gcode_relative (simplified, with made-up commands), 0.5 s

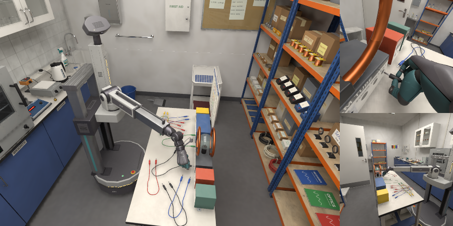R 735 -565 29, 38 0 -92, 0 -100 0, 0, tips 20 36 104, 19 58 103, 7 32 71, -8 29 64, -17 30 57. Base. Camera 644 -1469 1152, -4 81 -59, 100 6 1

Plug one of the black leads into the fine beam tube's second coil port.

G91 G1 X6.6 Y0.0 Z0.8 A0.2 B-0.1 C0.1 S0.3
